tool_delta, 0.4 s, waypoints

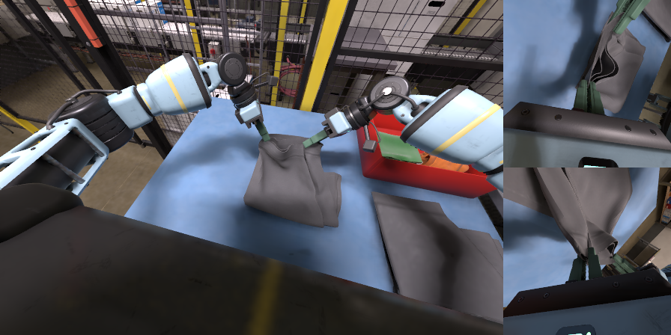R 174 372 356, -64 77 6, -64 -49 -59, 6. L 44 372 386, 47 86 -21, 3 -25 -97, 4. Base. Head 14 54. Camera 503, 0 81 58, 100 0 0

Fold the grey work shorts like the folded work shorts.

R499465526500504518501 L492470530497498490496 B500500500
